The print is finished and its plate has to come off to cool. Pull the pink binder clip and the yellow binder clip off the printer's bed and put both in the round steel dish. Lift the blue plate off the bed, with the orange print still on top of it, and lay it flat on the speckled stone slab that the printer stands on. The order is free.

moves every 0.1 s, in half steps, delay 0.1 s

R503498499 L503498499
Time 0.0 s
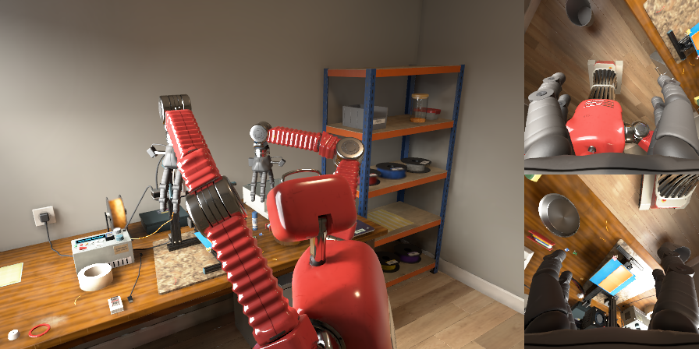C517 R497619583500600500473500404126t518426647i518574647m482574647r482426647e572578556 L444584480500600500527500596126t518574647i518426647m482426647r482574647e475565416

R501498498t500504500i500496500m500496500r500504500
R498500499t500507500i500493500m500493500r500507500
R496500499t500510500i500490500m500490500r500510500 L500496500
Rt500510500i500490500m500490500r500510500
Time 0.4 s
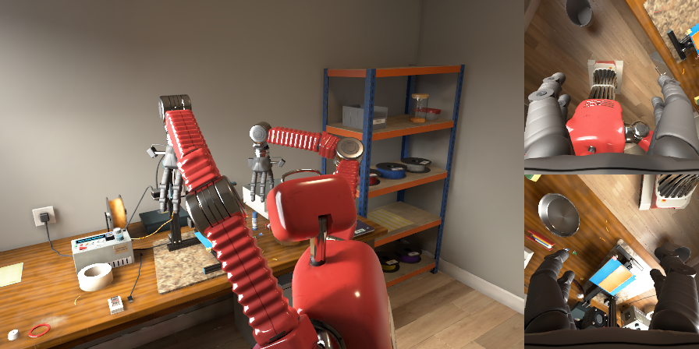C517 R496620583500600500473500404117t518433647i518566647m482566647r482434647e572577556 L444584480500600500527500596126t518574647i518426647m482426647r482574647e475565416

Rt500509500i500490500m500490500r500510500
R503498499t500507500i500490500m500490500r500510500
Rt500505500i500489500m500489500r500511500
Rt500505500i500489500m500489500r500511500
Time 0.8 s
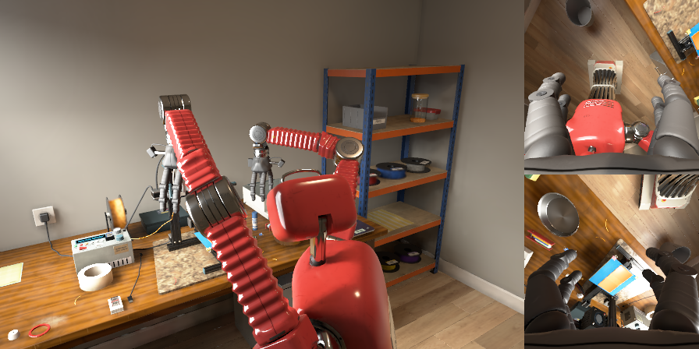C517 R496620583500600500473500404097t518443647i518556647m482556647r482444647e572577556 L443584480500600500527500596126t518574647i518426647m482426647r482574647e475566416

Rt500506500i500489500m500489500r500511500
R503496499t500507500i500489500m500489500r500511500
R504494499t500508500i500489500m500489500r500511500
Rt500508500i500489500m500489500r500511500
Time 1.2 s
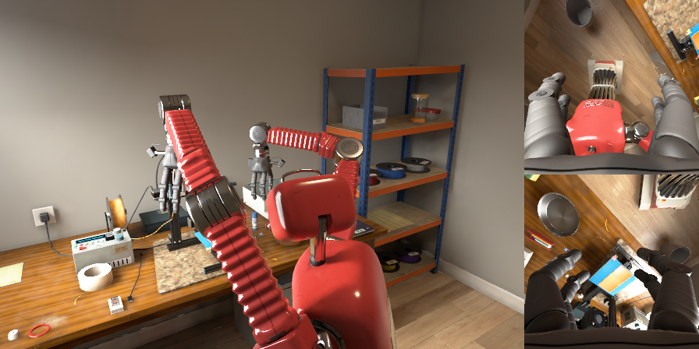C517 R496620583500600500473500404073t518452647i518541647m482541647r482459647e572577556 L443584480500600500527500596126t518574647i518426647m482426647r482574647e475566416

Rt500509500i500488500m500488500r500512500
Rt500509500i500488500m500488500r500512500
Rt500509500i500488500m500488500r500512500
R501498498t500509500i500493500m500493500r500507500
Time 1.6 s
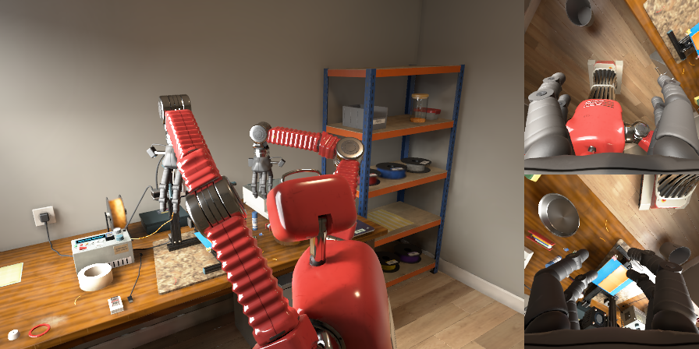C517 R497620583500600500473500404052t518461647i518529647m482529647r482471647e572577556 L443584480500600500527500596126t518574647i518426647m482426647r482574647e475566416

Rt500510500i500494500m500494500r500506500 L503494499
Rt500511500i500495500m500495500r500505500 L503492499e503494499
R502498501t500511500 L504488499e504488499
R502500501t500505498i500491497m500491497r500509497 L504484499e506486500
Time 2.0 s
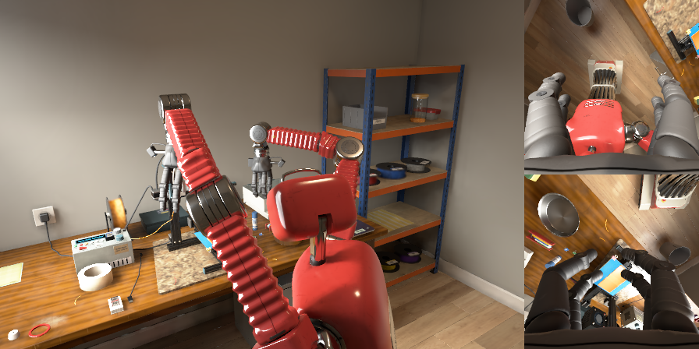C517 R496620583500600500473500404029t518476647i518521647m482521647r482479647e573577557 L444583480500600500527500596126t518574647i518426647m482426647r482574647e475564416

Rt500502500i500499500m500499500r500501500e503492505 L503482499e508486503
Rt500502500i500501500m500501500r500499500e503488505 L500480500e509482503
Re504486506 L502476501e513480506
Re504484506 L503472499e515476507
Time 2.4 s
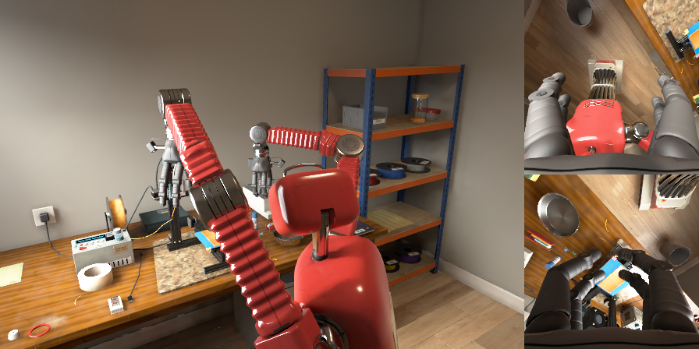C517 R496620583500600500473500404024t518479647i518519647m482519647r482481647e573574558 L444579480500600500527500596126t518574647i518426647m482426647r482574647e477561417

Rt500501500e504482506 L503470499e516474508
Re506480506 L501468498e520472509
Re506478508 L502466501e523470512
Re506478508 L502464501e525466514
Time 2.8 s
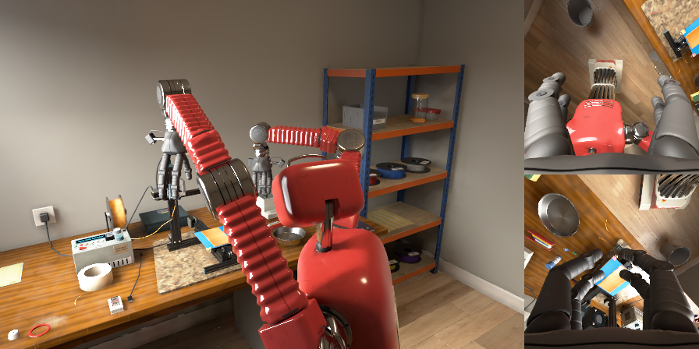C517 R496620583500600500473500404024t518480647i518520647m482520647r482480647e574570559 L444573479500600500527500596126t518574647i518426647m482426647r482574647e481555419

Re506474508 L503460499e527464515
Re506474508 L505454497501500503500e526460511
Re505474510 L512446496501500504500e523456501
Re505472510 L516440495503500505500e521450494
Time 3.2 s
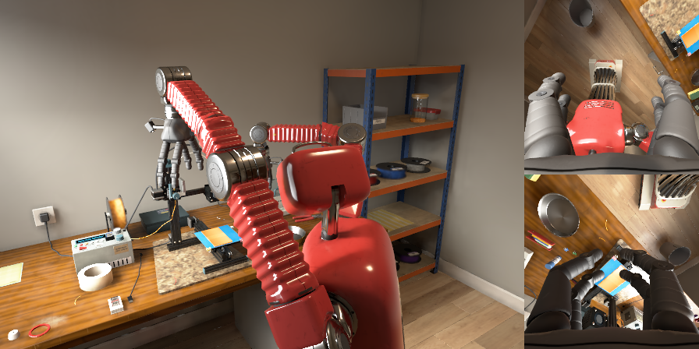C517 R496620583500600500473500404024t518480647i518520647m482520647r482480647e575566560 L445565479499600500527500596126t518574647i518426647m482426647r482574647e485550422

Re503472509 L519438494503500505500e519450494
Re503474509 L519436494e515456499
Re503472509 L520434496501500504500e515454499
Re503470509 L520434496501500504500e518448497
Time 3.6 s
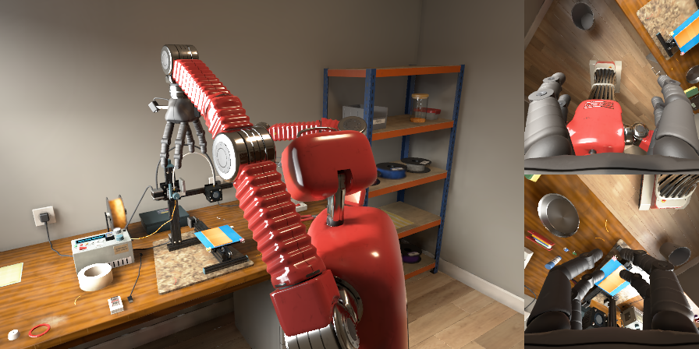C517 R496620583500600500473500404024t518480647i518520647m482520647r482480647e576559563 L449551478496600502527500596126t518574647i518426647m482426647r482574647e490538421

Re501472511 L519436494501500504500e519448494
Re501472511 L517434493501500504500e519446494
Re501470511 L516434495e519446494
Re499470510 L516434495501500503500e517446493
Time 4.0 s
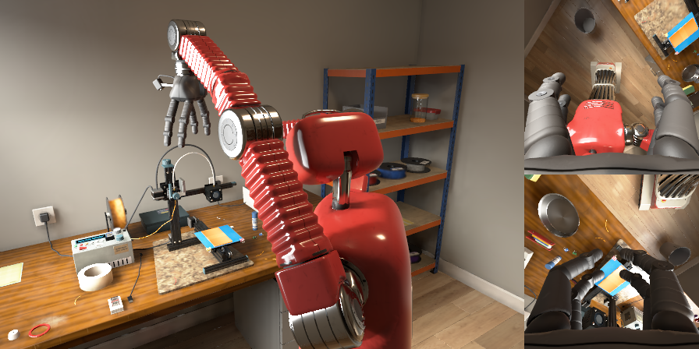C517 R496620583500600500473500404024t518480647i518520647m482520647r482480647e576552565 L452538477493600502528500596126t518574647i518426647m482426647r482574647e494526420

Re499470508 L516436497501500503500e515448494
Re499470510 L514436496501500503500e515448494
Re499472510 L514440496499500502500e514448496
Re497470509 L514440496499500502500e514448496
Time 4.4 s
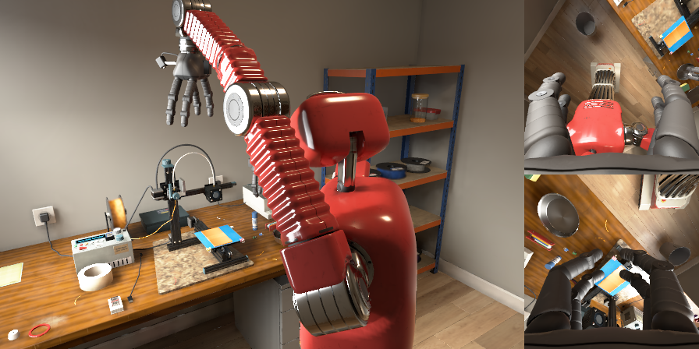C517 R496620583500600500473500404024t518480647i518520647m482520647r482480647e576546567 L455526476490599503528499596126t518574647i518426647m482426647r482574647e497515419

Re497470509 L511442497499500502500e512450496
Re497472509 L509444497501500503500e509450497
Re497474509 L509446497e509452497
Re497474509 L509450497499500502500e512450496
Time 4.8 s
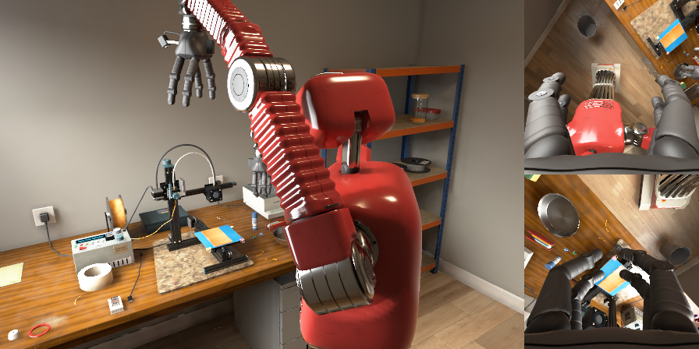C517 R496620583500600500473500404024t518480647i518520647m482520647r482480647e575542568 L457516476489599504528499596126t518574647i518426647m482426647r482574647e498507419

Re495474509 L509452497499500502500e513448492
Re496476507 L509456499e511452491
Re496480507 L507458498501500503500e508460494
Re496484505 L505460497e507466498
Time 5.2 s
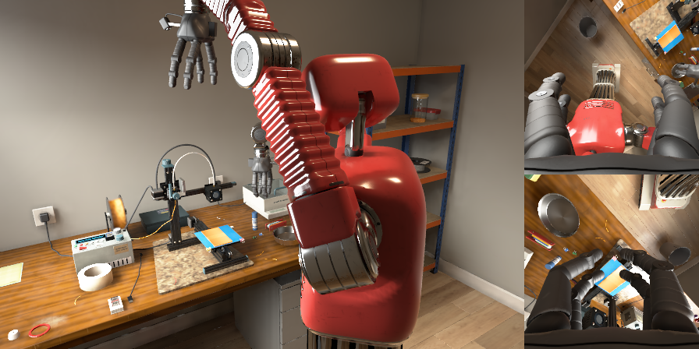C517 R497620583500600500473500404024t518480647i518520647m482520647r482480647e574535571 L458506475488599504528500596126t518574647i518426647m482426647r482574647e501495417

Re496484505 L505462497e505468497
R502494501e498484506 L507466498e504470499
Re499488504 L505472497e504474499
Re497490503 L505474497e504478499
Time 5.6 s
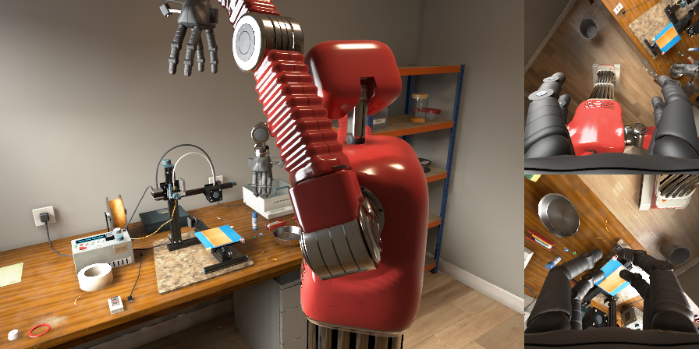C517 R497620583500600500473500404024t518480647i518520647m482520647r482480647e573532572 L459499475487599504528500596126t518574647i518426647m482426647r482574647e502489417

L504476499e503482499
L504480499e503486499
R501496498 L503484499e501488498
L503488499e501492498
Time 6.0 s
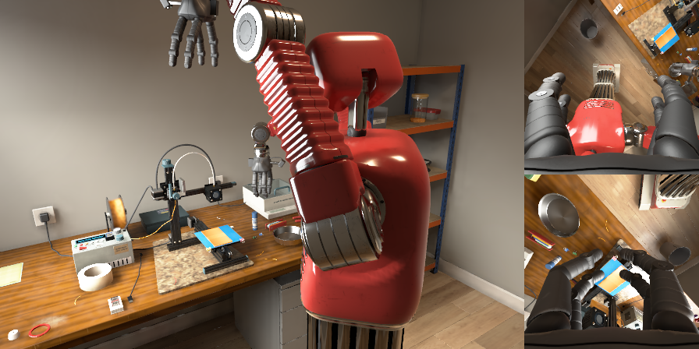C517 R497620583500600500473500404024t518480647i518520647m482520647r482480647e572531572 L460496475487599504528500596126t518574647i518426647m482426647r482574647e502486417

hold
hold
hold
hold
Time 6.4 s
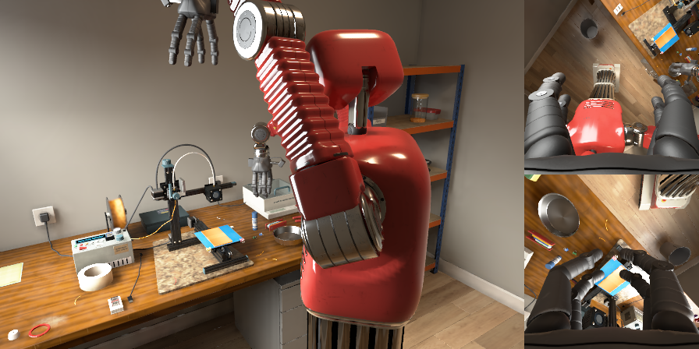C517 R496620583500600500473500404024t518480647i518520647m482520647r482480647e572530572 L460495475487599504528500596126t518574647i518426647m482426647r482574647e502485417

R501498498499500502500
R497500495497498503500
R494504492494494506500e504506501 L502496501
R491508489492492512500e508508501
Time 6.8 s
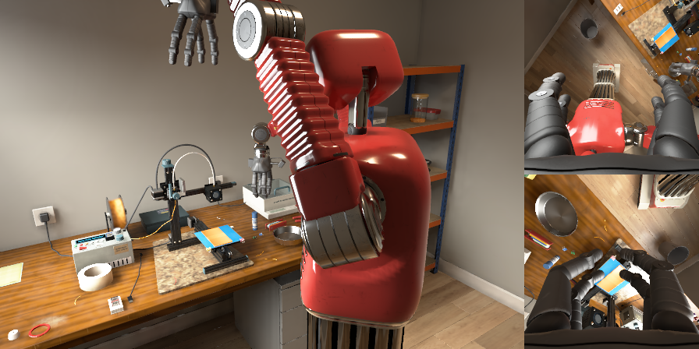C517 R496620582498600498474497403024t518480647i518520647m482520647r482480647e573531572 L460495475487599504528500596126t518574647i518426647m482426647r482574647e502486417

R489510484489490515500e512512502
R484512478486488518500e514516502
R478514476486486523500e516520503
R473516472485486527500e518526504
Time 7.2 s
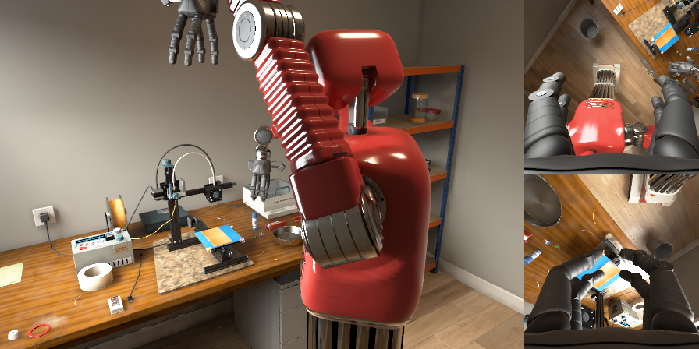C517 R492624578486598488484486402024t518480647i518520647m482520647r482480647e576534573 L460495475487599504528500596126t518574647i518426647m482426647r482574647e502486417

R470514471484486530500e518530504
R464514469485484533500e518532504
R458512467487484538500e513534504
R452508467488486542500
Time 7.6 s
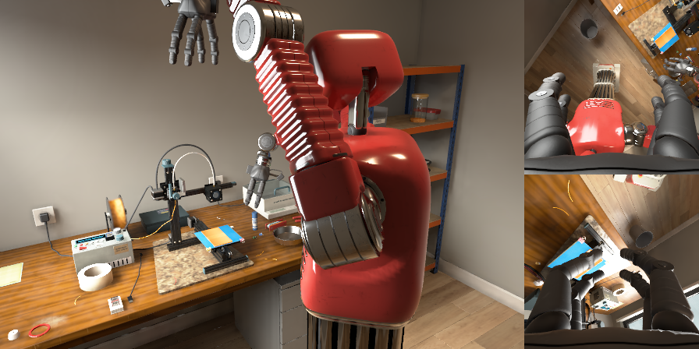C517 R484627571466591475499473404024t518480647i518520647m482520647r482480647e579541574 L460495475487599504528500596126t518574647i518426647m482426647r482574647e502486417

R447506468491488546500
R443504469494490549500
R440502472498492550500
R438500477501494547500
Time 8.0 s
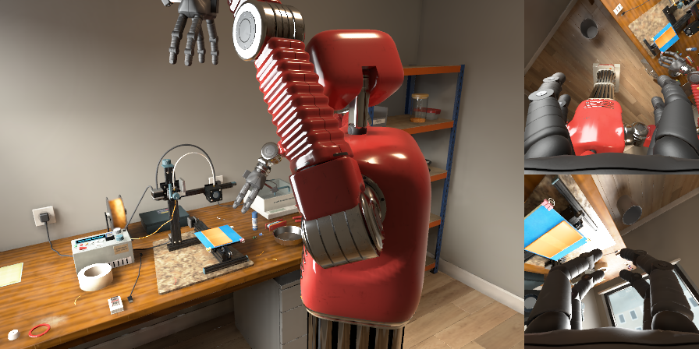C517 R472628564441573467516471406024t518480647i518520647m482520647r482480647e581549575 L460495475487599504528500596126t518574647i518426647m482426647r482574647e502486417

R437500481506498546500
R437500486511502544500
R441502487514506540500
R444506490518510535500
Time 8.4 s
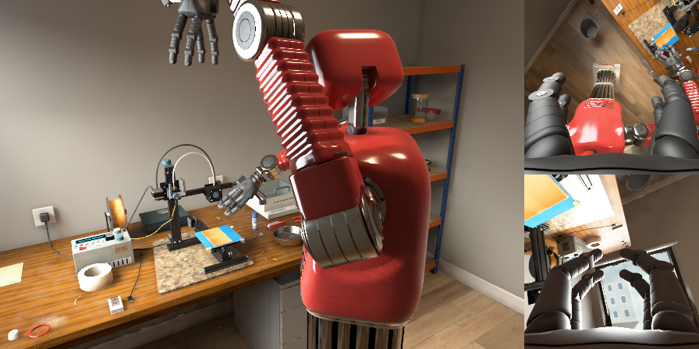C517 R458628561421554471523483404024t518480647i518520647m482520647r482480647e579560575 L460495475487599504528500596126t518574647i518426647m482426647r482574647e502486417

R446512493522512530500e476548503 Le498500499
R447516493525512525500e467544504
R447520495531514521500e459538503 Le505496497
R454530491532514511500e455538502 L501496498
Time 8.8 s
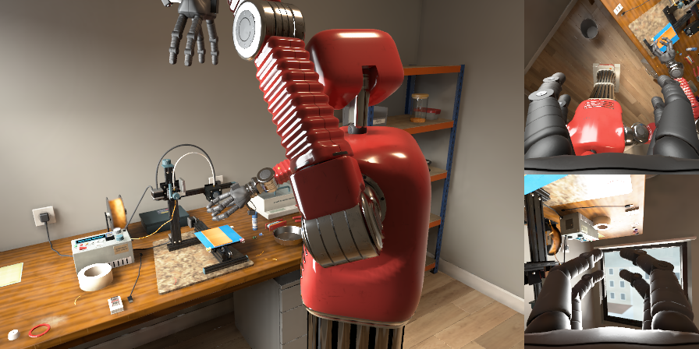C517 R447630560410541486517503401024t518480647i518520647m482520647r482480647e573569576 L460495475487599504528500596126t518574647i518426647m482426647r482574647e503485417

R466538493534514501500
R471540493537512495500
R478540491539510490500
R487542489539508483500
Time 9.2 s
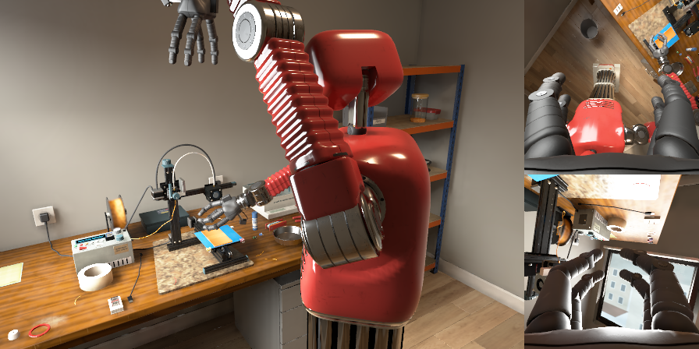C517 R440639559410544505508527404024t518480647i518520647m482520647r482480647e564576576 L460495475487599504528500596126t518574647i518426647m482426647r482574647e502486417

R492542487539504479500e448506500
R497542489540502473500
R503538492541500471500
R511538491538498468500e453504495
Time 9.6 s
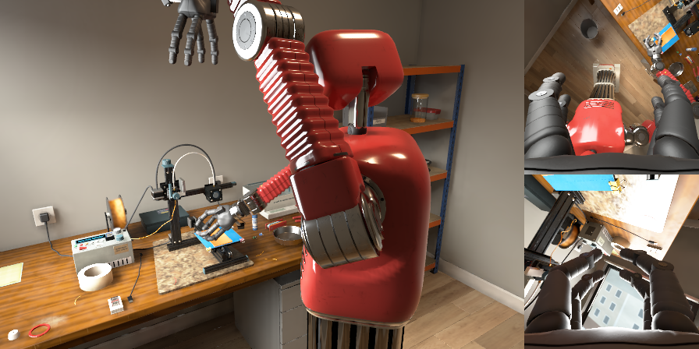C517 R440649557419555521514552415024t518480647i518520647m482520647r482480647e554577575 L460495475487599504528500596126t518574647i518426647m482426647r482574647e502486417

R515532492535496470500e453492497
R516526495535494470500
R517522499533492469500
R521518501532492468500e464494494
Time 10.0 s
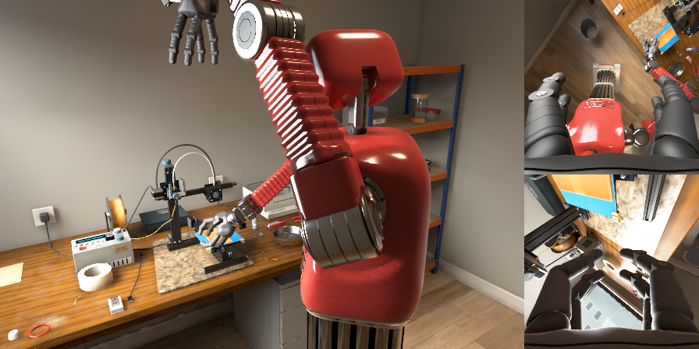C517 R443656557431565533530567432024t518480647i518520647m482520647r482480647e545576574 L460495475487599504528500596126t518574647i518426647m482426647r482574647e502486417

R520512502528494471500e465486497
R520508502525494475500e470488496
R518506504520494477500e474492496
R516504503517494480500e478494495
